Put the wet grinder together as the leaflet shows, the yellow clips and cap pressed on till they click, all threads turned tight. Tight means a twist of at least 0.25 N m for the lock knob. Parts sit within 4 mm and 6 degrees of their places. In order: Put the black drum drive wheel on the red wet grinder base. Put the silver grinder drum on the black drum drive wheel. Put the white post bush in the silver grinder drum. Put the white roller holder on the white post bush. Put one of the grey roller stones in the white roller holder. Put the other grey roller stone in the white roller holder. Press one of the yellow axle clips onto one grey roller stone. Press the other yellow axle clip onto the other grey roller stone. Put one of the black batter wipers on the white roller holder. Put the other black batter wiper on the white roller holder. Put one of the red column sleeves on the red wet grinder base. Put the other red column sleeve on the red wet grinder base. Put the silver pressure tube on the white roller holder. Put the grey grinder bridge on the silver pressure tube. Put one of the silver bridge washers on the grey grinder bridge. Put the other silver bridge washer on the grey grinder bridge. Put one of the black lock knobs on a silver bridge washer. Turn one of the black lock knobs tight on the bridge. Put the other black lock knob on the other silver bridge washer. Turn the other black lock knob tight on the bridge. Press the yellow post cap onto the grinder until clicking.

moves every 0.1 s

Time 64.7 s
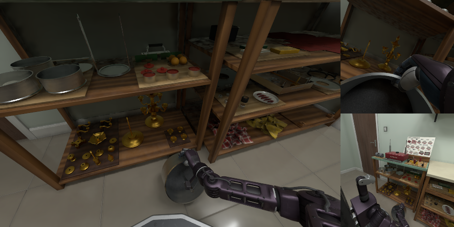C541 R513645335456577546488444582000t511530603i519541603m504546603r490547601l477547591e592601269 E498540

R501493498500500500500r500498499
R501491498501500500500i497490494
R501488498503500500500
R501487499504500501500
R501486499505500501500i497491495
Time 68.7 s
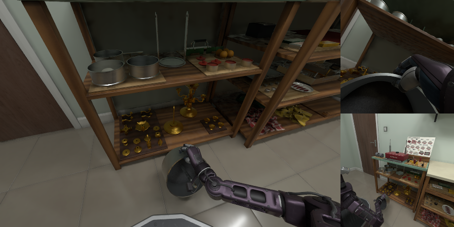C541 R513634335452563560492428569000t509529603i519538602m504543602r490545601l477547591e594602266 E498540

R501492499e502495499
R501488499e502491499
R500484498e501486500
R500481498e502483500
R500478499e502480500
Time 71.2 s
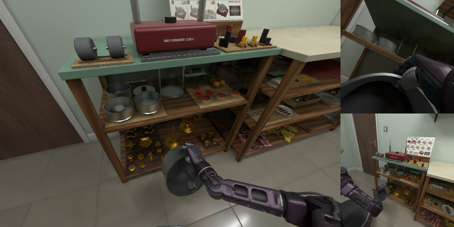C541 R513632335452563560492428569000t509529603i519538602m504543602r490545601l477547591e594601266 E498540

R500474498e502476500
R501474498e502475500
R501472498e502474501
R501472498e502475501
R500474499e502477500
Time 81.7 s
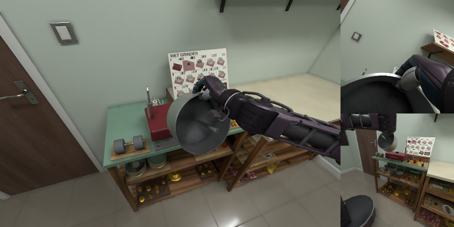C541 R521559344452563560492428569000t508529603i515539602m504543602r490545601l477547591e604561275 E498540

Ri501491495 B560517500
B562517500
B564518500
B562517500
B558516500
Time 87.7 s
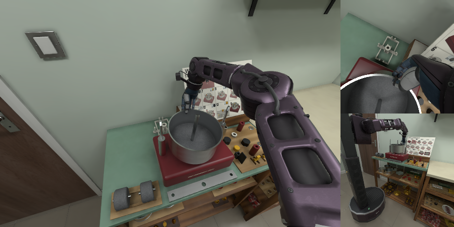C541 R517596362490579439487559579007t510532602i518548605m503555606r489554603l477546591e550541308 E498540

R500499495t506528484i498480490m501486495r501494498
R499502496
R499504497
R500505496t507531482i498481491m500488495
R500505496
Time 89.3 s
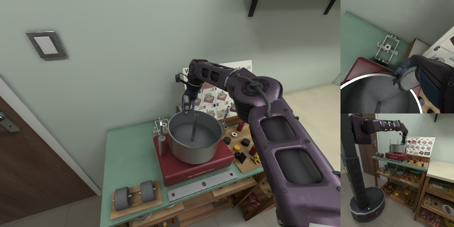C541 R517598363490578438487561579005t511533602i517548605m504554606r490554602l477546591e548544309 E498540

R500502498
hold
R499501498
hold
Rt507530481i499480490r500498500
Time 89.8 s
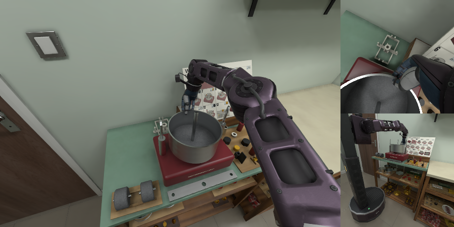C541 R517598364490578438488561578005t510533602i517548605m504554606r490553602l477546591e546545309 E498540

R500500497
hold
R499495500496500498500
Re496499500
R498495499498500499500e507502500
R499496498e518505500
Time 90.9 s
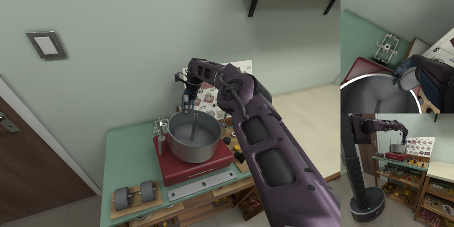C541 R517599364491577436489563577006t510533602i518548605m504555606r490554603l477546591e539544309 E498540

R498496499497500499500e503502500
Re507505499
R499497498e507505499
R499501497501500501500t507526486i499483492m500491497e507504499
Rt502511496i499493498m500497499r500499500
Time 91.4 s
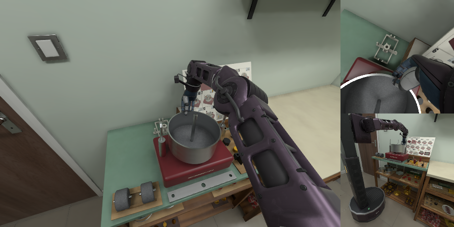C541 R517599365491578437489562578006t510533602i518548605m504555606r490554603l477546591e539543309 E498540

Rt500499500i500501500m500501500r500501500l500501500
Rt500497500i500504500m500504500r500504500l500503500
Rt500496500i500505500m500506500r500505500l500506500
Rt501489501i500513500m500508500r500509500l500514501
Rt502487502i500510500m499504500r500505500
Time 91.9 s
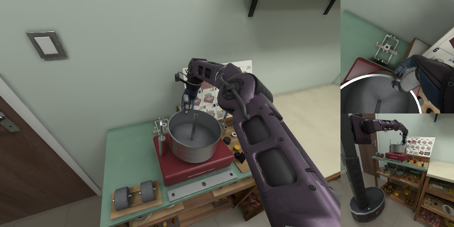C541 R517598364491577437489562578019t510526603i518555605m504560606r490560603l477553592e540543309 E498540

Rt502491502i500506500m499501500r500502499
Rl500504499
Rt501500500
hold
R500502497501500501500l500501500
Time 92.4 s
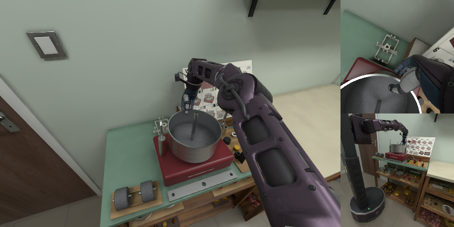C541 R517598364491577437488562578031t512518604i518561605m503561606r490561602l477562591e540543309 E498540

R500503494503499502500
R500496494e516487495
R499486495e511492497
R498474494e510490496
R498464491m500499499e512484494
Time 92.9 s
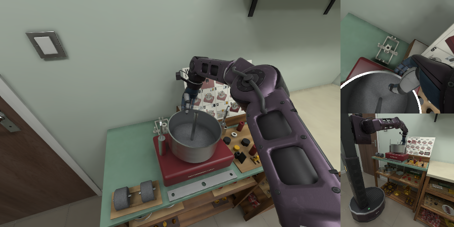C541 R517594362490578439487560579031t512518604i518561605m503563606r490562602l477563591e546537307 E498540

R498458481r500499500
R498458471m500496499
R497463468
R496472472m500499500
R496485481
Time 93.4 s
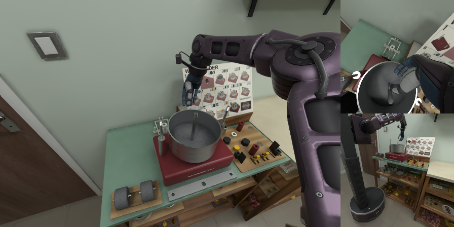C541 R516575351490579439487559579030t512518604i518561605m503560605r490561602l477563591e556522300 E498540

R497496488m500501500
R499501494
hold
R499500498
hold
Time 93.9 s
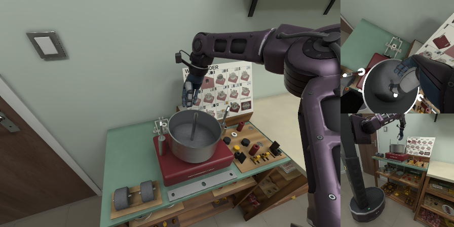C541 R515575348490578439487560579030t512518604i518561605m503561605r490561602l477563591e558520298 E498540

hold
hold
hold
R500500500
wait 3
Rt500499500i500501500
Rt500494502i500507502m500504501r500496499
Rt500484502i501516502m501513502r501483490l502489498
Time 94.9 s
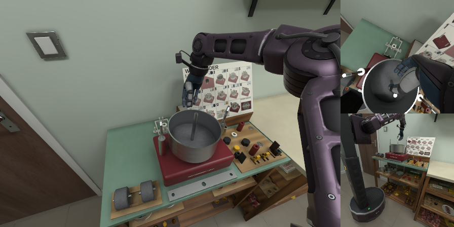C541 R516575348490578439487560579033t512516605i518563606m503562605r490560602l477563591e558521299 E498540

Rt500477500i502523499m501522501r502473472l505474486
Rt500478497i502518497m502523499r502478463l505472471
Ri501512497m501516498r501491467l503482466
Rr501499484l501495476
Rr500500495l500500487
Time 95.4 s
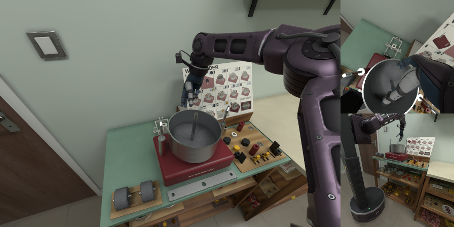C541 R516575348490578439487560579081t512490603i520589604m505589605r492533559l482532556e558521298 E498540

Rr500500498l500501496
R500498501501501500500t500510501i500486501m500489500r500501497l500501497e498497499
R503495504502502500500t500512501i500485501m500488500
R510496510503503500500t500514501i500488500m500488500
R519503517504505500500t500512500i500489500m500488500
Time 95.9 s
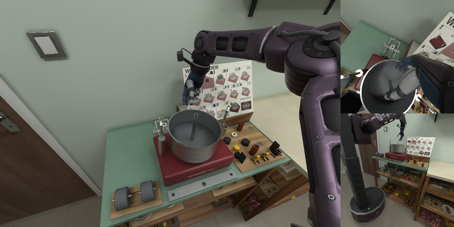C541 R518574350489580441489558581062t512501605i520575605m505578605r492534556l482533550e558520298 E498540

R530513523506508500500t500511500i500495500m500488500
R539521526508512500500t500506500i500495500m500495500e522518502
R545526525510515500500t501500500i500499500e531522499
R548529523512516500500t501506499i500495499m500497499r500500499e537525496
R549531519513517499500t500502500i500498500m500498500r500499500e540527492
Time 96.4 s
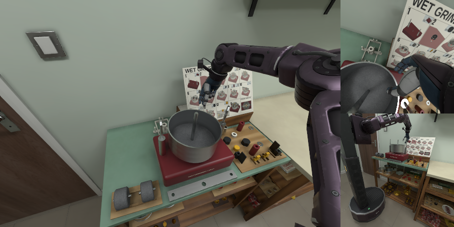C541 R537585363477587456506546588044t513511604i520567605m505568605r492534556l482533550e570530298 E498540

R550532516514518499500t500508499i500496500m500495499r500500499l500500499e540528489
R551533514514519500500t500499500i500501500m501500500r499500500l501500500e537526486
R551534511515519500500i500501500l500500501e535526484
R551535508515520500500l500500501
R550537505514519500500e529526482
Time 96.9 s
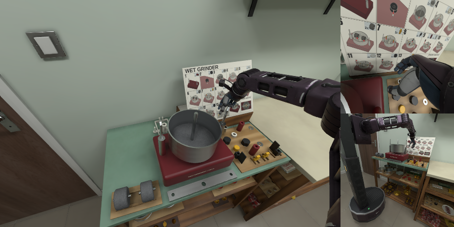C541 R563602371468594487537524590040t513513604i520566605m506566605r491534555l482533550e588543292 E498540

R548538502513518499500r501500500e524526483
R547540499513517499500
R542542496512516500500
R535541494510514500500e513526489
R525539494508511500500
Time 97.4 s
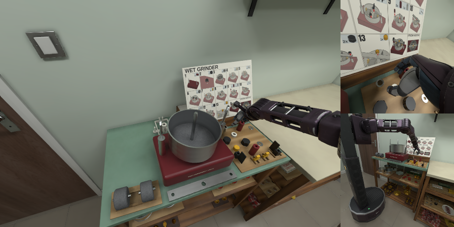C541 R586623372469594516561507579041t513512604i520566605m506566605r492534555l482533550e597555284 E498540

R516535495506508499500
R507528496504505499500
R502519497502503500500
R500511498501502500500
R499505499501501500500
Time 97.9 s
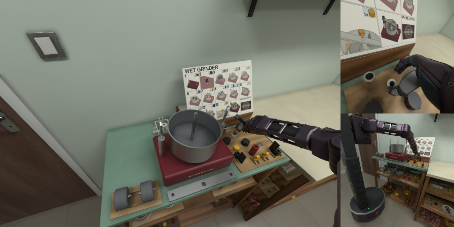C541 R591636371471593524568502574041t513512604i520566605m506566605r492534555l482533550e598564284 E498540

hold
hold
hold
R499504499
R500508499
R500513499
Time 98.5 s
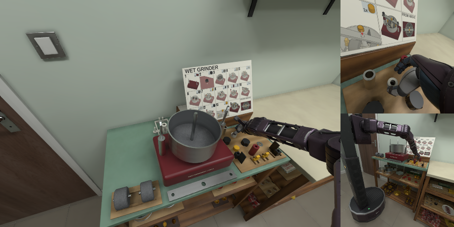C541 R591638371471593525568502573041t513512604i520566605m506566605r492534555l482533550e597565284 E498540

R499515499
R499514499
R499509499
R499504499
hold
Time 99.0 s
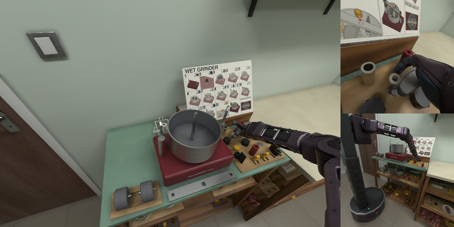C541 R591644371471592525568502573041t513512604i520566605m506566605r492534555l482533550e596569285 E498540

hold
Rt500506500i500494500m499495500
Rt500512500i500488500m499489500
Ri500488500m500489500
Rt500502500i500499500m500497500
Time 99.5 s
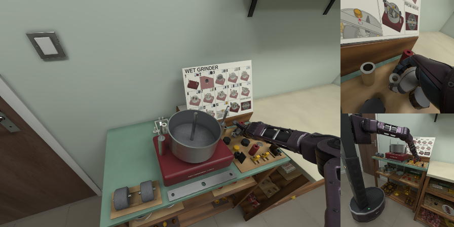C541 R591644371471592525568501573024t513520605i520557606m505557605r492534555l482533550e596569285 E498540

Rt500504499i500499499r500500499l500500499
Rt501511497i499497498m500498499r500500497l500500498
R499498499t501514496i499494498m500496498l501500498
R499492499t501512497l501500498
R499484499500499500500t501512497i499492499m500493498r499500498l501500498
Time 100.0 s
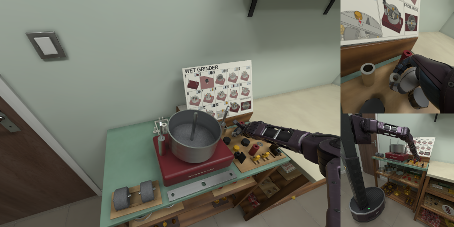C541 R591642371471593525568502573023t513523604i520557605m505558604r492534553l483533548e596568285 E498540

R498471500500496500500r499500498
R498459499500492500500r500500498l500500498
R496447500500487500500r500500498l500500498
R493439501500484500500
R488434501500482500500t500513497r500500498l500500498e507472490
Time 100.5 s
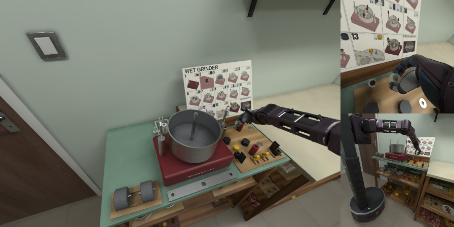C541 R589618372467593519553502585022t513522604i520556605m506558605r492534550l482533545e601558280 E498540

R483435501500480500500
R476437500500478499500
R468441498500476500500
R459447495500476500500r500501499l500501499
R453453491499476500500
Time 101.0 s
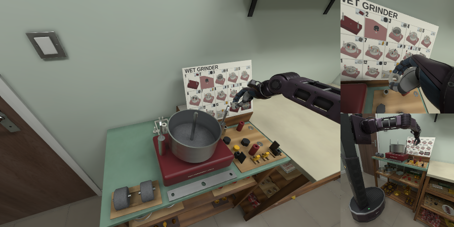C541 R574589370463593505516501599022t513522604i520556605m506558605r492534548l482534544e601548279 E498540

R448459486499475500500e493486505
R445464482500475500500e493486505
R444471477500476500500r499501499l500501499e494487503
R444476472500477500500
R445480468499478500500
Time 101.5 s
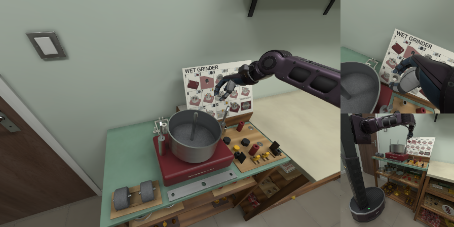C541 R547573359464593490475501597022t513522604i520556605m506558605r491535547l481535542e598541281 E498540

R446483465499479500500
R451488463500482500500
R457493463500485500500e499494499
R467499466499489500500e500495498
R476505472499492501500
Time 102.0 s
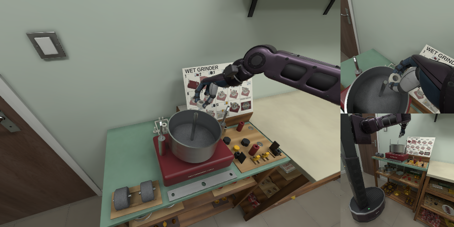C541 R526569342469593480450502586022t513522604i520556605m506558605r491535547l481535542e597538282 E498540

R487510483499495501500
R494511492500497500500
R498508497
R498503499500499500500
hold
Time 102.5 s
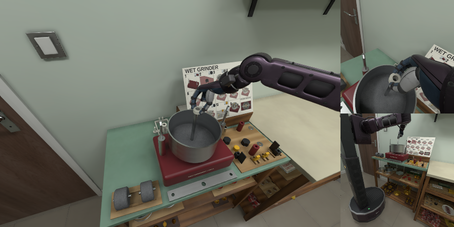C541 R524573338469593479446502584022t513522604i520556605m506558605r491535547l481535542e597539281 E498540

hold
hold
R499501501
R498503503501500499500
R498505503
R498506501
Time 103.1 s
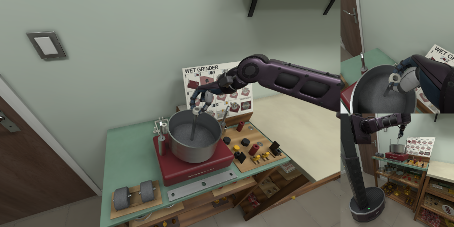C541 R524574340470593479446501584022t513522604i520556605m506558605r491535547l481535542e597540282 E498540

R499508499
R499510498
R499515499t502513496r500501500
R499521499
R499527499
